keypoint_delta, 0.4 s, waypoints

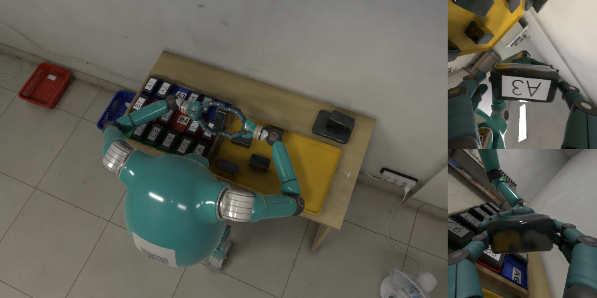R -95 1541 862, -91 1 41, 28 -71 65, 95, tips 0 -58 146, 12 54 147, -12 54 146. L -125 1546 874, 91 -1 -42, 29 -70 65, 119, tips 0 69 146, 12 -67 147, -12 -67 147. Base. Camera 1753, -6 90 42, 100 6 0

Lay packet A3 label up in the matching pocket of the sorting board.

R500500500504489510496510490t500515500i500489500m500489500 L503504502490509488509473514t500487500i500511500m500512500 B500500500
